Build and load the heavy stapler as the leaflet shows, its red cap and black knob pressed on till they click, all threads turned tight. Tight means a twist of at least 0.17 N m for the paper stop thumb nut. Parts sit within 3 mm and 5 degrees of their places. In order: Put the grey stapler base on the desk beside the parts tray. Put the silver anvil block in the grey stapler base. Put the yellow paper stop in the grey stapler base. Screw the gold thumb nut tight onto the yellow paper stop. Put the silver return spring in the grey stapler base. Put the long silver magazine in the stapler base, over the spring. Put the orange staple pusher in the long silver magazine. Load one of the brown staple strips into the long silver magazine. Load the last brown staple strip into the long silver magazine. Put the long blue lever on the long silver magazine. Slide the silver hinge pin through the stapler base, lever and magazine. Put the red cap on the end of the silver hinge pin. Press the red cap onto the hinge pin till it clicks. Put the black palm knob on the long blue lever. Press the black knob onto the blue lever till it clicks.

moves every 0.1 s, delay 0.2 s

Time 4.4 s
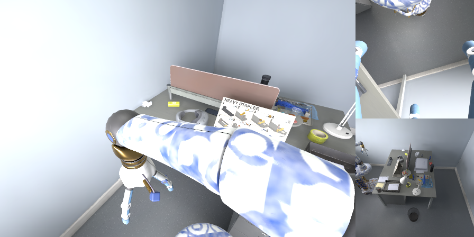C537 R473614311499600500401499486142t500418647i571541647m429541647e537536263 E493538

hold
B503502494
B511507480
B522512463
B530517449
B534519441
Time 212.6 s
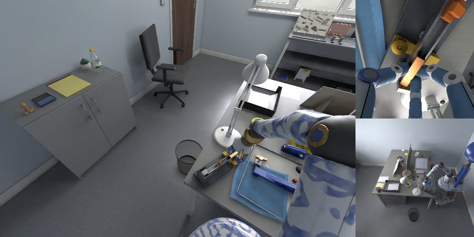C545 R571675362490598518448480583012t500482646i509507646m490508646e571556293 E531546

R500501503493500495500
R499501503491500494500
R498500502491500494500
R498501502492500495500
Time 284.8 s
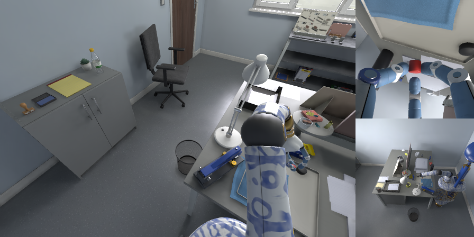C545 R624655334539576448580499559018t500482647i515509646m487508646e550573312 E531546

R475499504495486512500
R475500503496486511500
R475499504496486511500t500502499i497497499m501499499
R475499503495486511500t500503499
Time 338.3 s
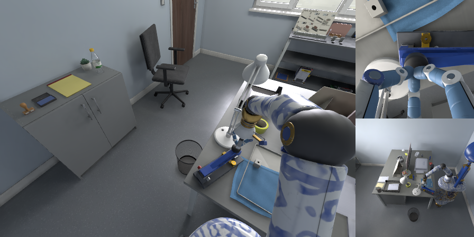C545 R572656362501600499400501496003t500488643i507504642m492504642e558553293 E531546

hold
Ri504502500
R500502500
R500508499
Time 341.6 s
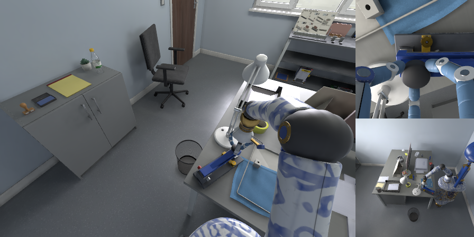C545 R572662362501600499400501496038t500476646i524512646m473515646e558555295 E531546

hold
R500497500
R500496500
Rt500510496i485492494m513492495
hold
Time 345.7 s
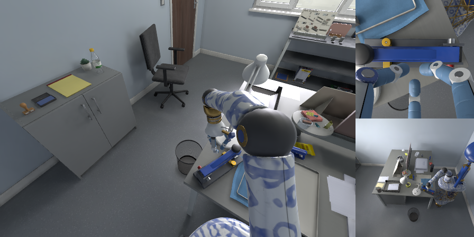C545 R542652352523592467403520490016t500484644i513507643m485508644e539559300 E531546

R466526491488499494500
R480531494493500497500
R492532497497500499500
R499528499
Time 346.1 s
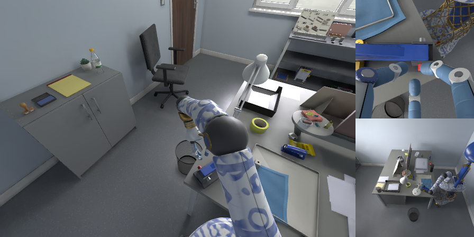C545 R524659346534580450406530484024t500480646i517510646m483510646e526573308 E531546

R500521500
R500512500
hold
hold
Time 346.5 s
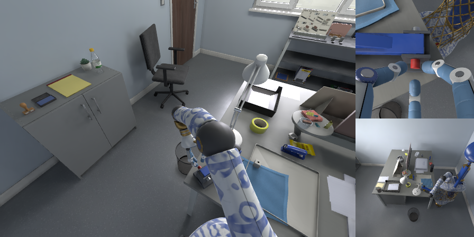C545 R522671345535578448406531483026t500479646i518510647m482511647e523581312 E531546

hold
R501504499
R502508498
R502510497
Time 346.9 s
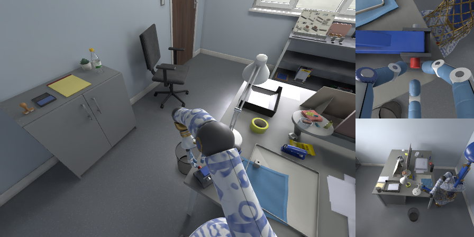C545 R522672345535578448406530483026t500479646i518510647m482511647e523581312 E531546

R502510497
R502509498
R501508499
R501505499
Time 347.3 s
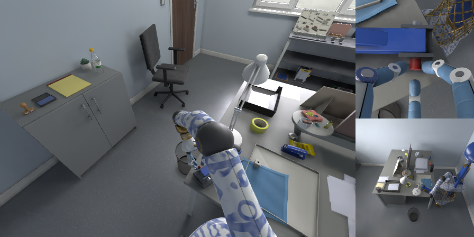C545 R523676344535578448406530483026t500479646i518510647m482511647e523582313 E531546

hold
hold
hold
Rt500502500i498499500m501499500
Rt500503499i495497498m505497498
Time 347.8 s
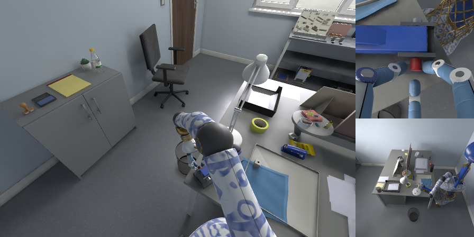C545 R523678344535578448406530483026t500479646i519511647m482511647e523583313 E531546

Rt500503499
Rt500503499i495497498m505497498
hold
hold
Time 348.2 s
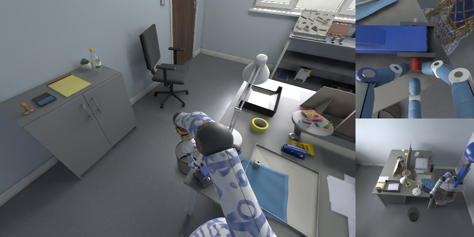C545 R523678344535578448406530483019t500482646i516510646m487508645e523583313 E531546

hold
hold
R499500501
hold
R499500502
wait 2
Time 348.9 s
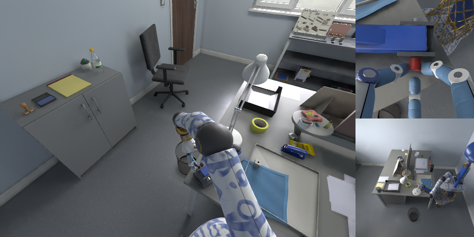C545 R523678344535578448406530483018t500482646i516510646m488507645e523583313 E531546

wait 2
Ri499499500
Rt500499500i501500500
Rt500498500i501501500m499501500
Ri501501500m498501500
hold
R500499500
R498494502
R497487505t500498500i502501500m498501500
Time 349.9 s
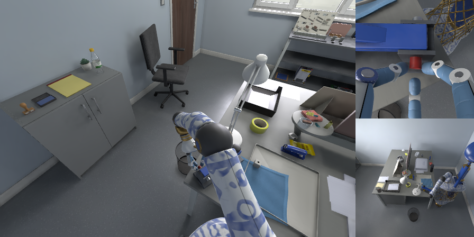C545 R523678345535578448406530483021t500481646i517511647m486508645e523584313 E531546

R497481506t500492501i508504500m491505501
R499475506t500486501i513507500m485508502
R500469505t500484501i514507500m484509502
R501464504m488507501
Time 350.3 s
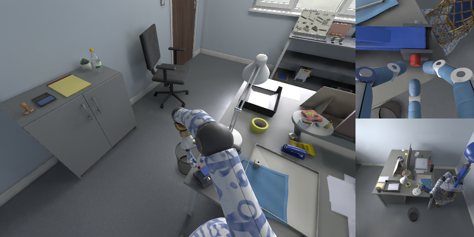C545 R521672347534578448406530483030t500476646i520513647m482511645e523583313 E531546

R501459504
R502456505
R502456506
R501459505
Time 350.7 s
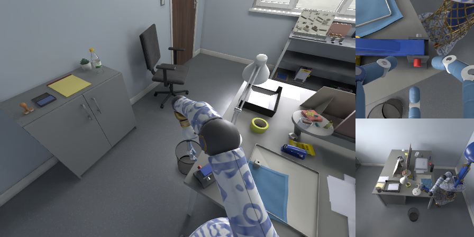C545 R522655349534579449406530483058t500463647i532518647m468518647e525577310 E531546

R501464504
R501470503
R500483502
hold
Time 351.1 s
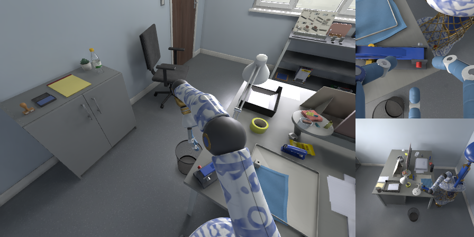C545 R523637351534579449406530483059t500462647i533519647m467519647e527572308 E531546

R500500500
Re496500499
hold
hold
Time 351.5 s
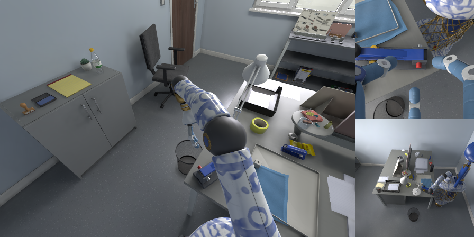C545 R523636351535578448406530483059t500462647i533519647m467519647e526572308 E531546

hold
hold
hold
hold
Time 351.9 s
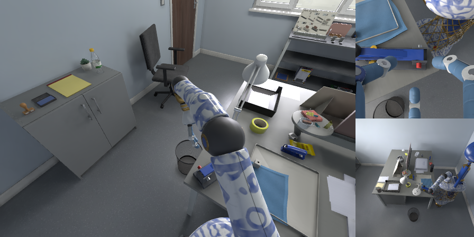C545 R523636351535578448406530483059t500462647i533519647m467519647e525572307 E531546

hold
hold
hold
hold
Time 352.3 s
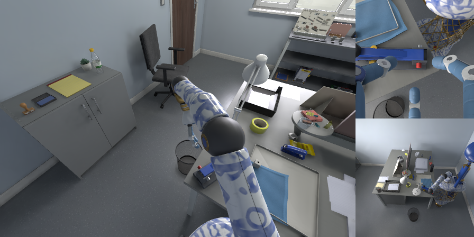C545 R523636351535578448406530483059t500462647i533519647m467519647e525572307 E531546

done
